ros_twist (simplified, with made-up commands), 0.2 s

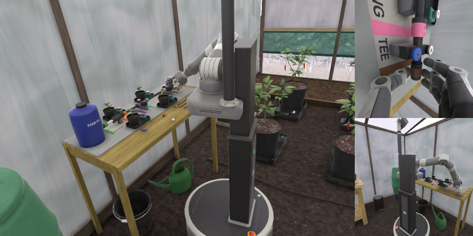R 575 -538 50, 77 -17 -62, 60 -15 79, 22, tips 0 -18 177, 30 32 178, 0 27 177, -30 32 178. Base. Camera -314 1226 794, 39 -79 -47, -91 -39 -11

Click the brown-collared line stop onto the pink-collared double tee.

twist: {linear: {x: 0.006, y: 0.028, z: 0.004}, angular: {x: 0.00, y: 0.00, z: 0.00}}
gripper: {position: 0.007}
thumb: {thumb_x: 0.000, thumb_y: 0.000, thumb_z: 0.000}
index: {index_x: 0.000, index_y: 0.000, index_z: 0.000}
middle: {middle_x: 0.000, middle_y: 0.000, middle_z: 0.000}
ring: {ring_x: 0.000, ring_y: 0.000, ring_z: 0.000}
cmd_vel: {linear: {x: 0.000, y: 0.000}, angular: {z: 0.00}}
